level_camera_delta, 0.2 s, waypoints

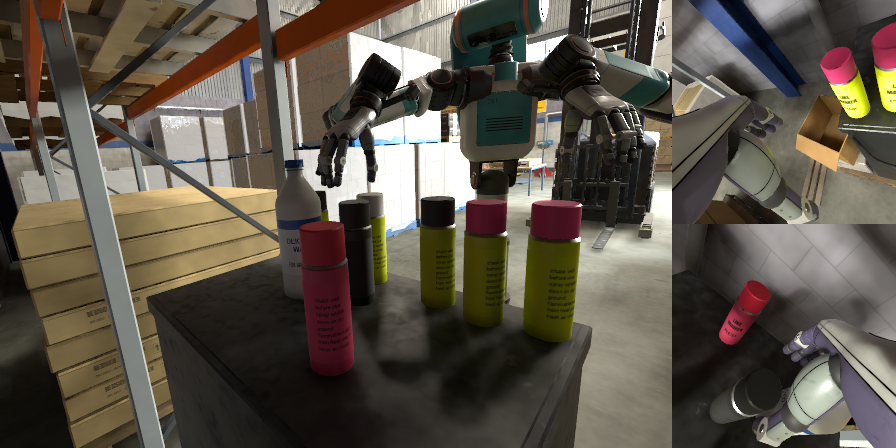R 31 44 605, 0 100 -1, -72 -1 -69, 84, tips 15 -2 122, 21 97 121, 4 97 123, -12 97 120, -28 96 102. L 463 38 594, 0 100 0, 2 0 100, 93, tips 15 10 122, 21 -103 119, 4 -105 123, -13 -106 119, -28 -101 98. Camera 294, -1 21 98, 100 7 0

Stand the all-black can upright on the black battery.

R500500500501499499501t500500500i500501501m501500500r500500500l500500500 L500500499
